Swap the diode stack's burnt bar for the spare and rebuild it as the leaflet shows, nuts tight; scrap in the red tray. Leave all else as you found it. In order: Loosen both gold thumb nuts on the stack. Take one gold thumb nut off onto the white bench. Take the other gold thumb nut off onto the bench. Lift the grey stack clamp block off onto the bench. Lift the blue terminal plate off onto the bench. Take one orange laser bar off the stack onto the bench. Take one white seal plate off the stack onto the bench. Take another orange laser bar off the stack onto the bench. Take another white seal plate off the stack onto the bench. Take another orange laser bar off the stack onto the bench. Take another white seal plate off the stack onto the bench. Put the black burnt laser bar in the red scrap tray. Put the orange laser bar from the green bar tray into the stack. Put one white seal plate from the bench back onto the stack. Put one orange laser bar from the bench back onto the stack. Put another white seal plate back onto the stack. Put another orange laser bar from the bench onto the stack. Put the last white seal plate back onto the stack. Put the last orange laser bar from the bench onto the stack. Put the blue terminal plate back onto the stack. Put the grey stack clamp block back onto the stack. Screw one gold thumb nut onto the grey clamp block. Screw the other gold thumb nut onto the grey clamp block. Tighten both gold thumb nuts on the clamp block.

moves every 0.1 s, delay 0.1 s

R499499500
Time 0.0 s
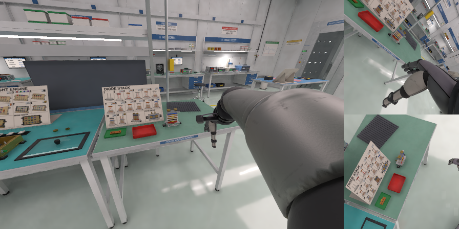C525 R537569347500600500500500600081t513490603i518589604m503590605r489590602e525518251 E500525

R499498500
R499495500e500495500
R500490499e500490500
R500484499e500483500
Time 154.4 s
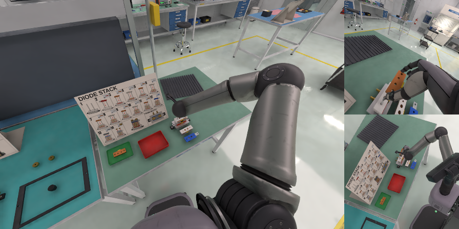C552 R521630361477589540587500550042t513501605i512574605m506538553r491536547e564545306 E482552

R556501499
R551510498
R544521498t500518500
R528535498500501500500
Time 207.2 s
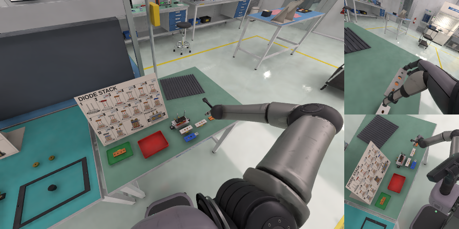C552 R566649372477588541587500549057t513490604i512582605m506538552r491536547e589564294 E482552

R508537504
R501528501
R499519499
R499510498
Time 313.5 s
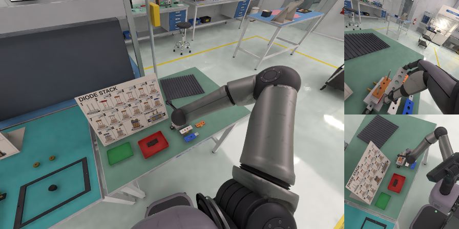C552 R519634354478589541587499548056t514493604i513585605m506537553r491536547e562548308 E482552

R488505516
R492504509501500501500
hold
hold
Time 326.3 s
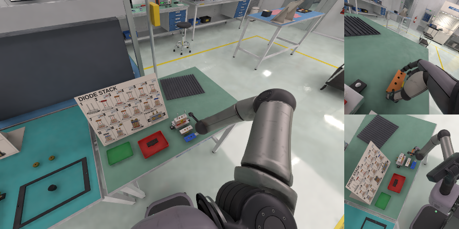C552 R548662360478589541587500549042t513502604i513575606m506538553r491536547e573564308 E482552

R500491499
R500495499
hold
hold
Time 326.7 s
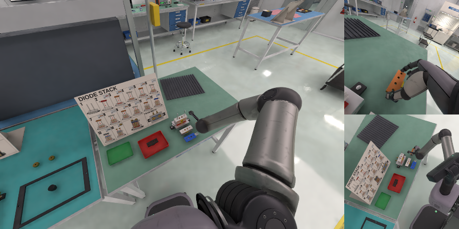C552 R548660360477589541587500549042t513502605i513575606m506538553r491537547e574562307 E482552

R498496499
R497494499
R495490498
R493486498
R488477497e504490495
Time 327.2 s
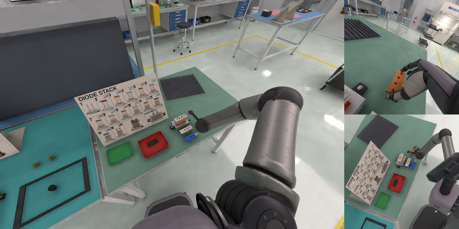C552 R547659360477589541587500549042t513502605i513575606m506538553r491537547e574561306 E482552

R484469496
R480464496
R478463495
R475465494
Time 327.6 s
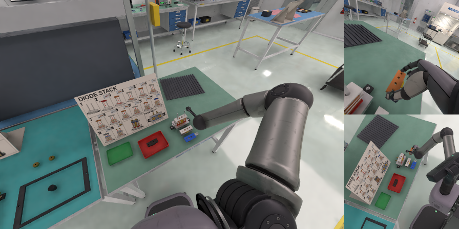C552 R543651359477589541587500549042t513502605i513575606m506538553r491537547e575556304 E482552

R472468493
R470473492500500500500t502519499i500482499
R468477492
R467482491
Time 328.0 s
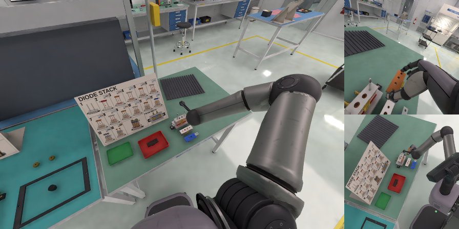C552 R533638357477589541587500549042t513502605i513575605m506538553r491537547e572550304 E482552

R468485491500500501500
R472489492
R479491493
R487495495
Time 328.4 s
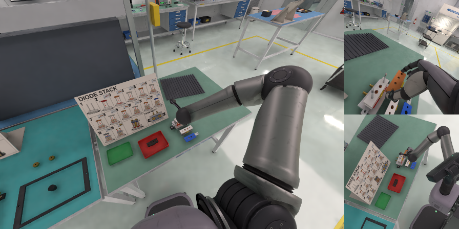C552 R522633354477588541587500549042t515502604i512575605m506538553r491537547e565546306 E482552

hold
hold
hold
Rt499519499i502482499
hold
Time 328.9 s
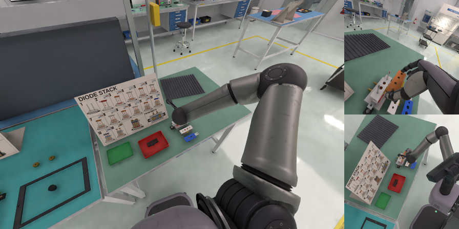C552 R519632353477588541587501549042t515502604i512575605m506538553r491537547e563545307 E482552

hold
R496499506500499499500
R493499512
R489499517499498498500
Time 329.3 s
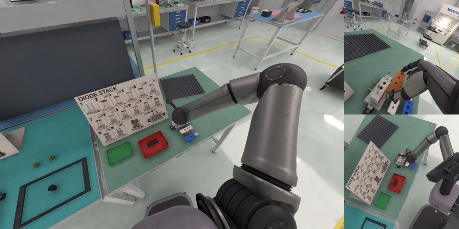C552 R519632353477588541587500549042t513502604i512575605m506538553r491537547e562545307 E482552

R489500518499498498500
R491502515
R494504510500499499500
hold
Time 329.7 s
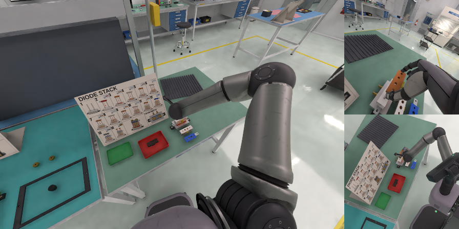C552 R516632360478589539586499551042t513502604i512575605m506538553r491537547e558546309 E482552

R498501501
hold
hold
hold
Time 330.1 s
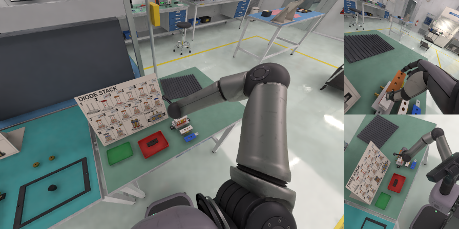C552 R515633361478589539586499551042t513502604i512575605m506538553r491537547e557547310 E482552

hold
hold
hold
R500499498
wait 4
R499499499500501500500
R499499499500502501500
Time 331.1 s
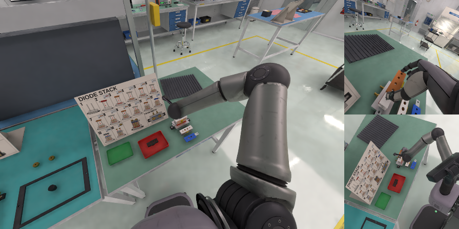C552 R515633361478589539586499551042t513502604i512575605m506538553r491537547e557547309 E482552

R499500499
R500501499
R500503499
R500505499
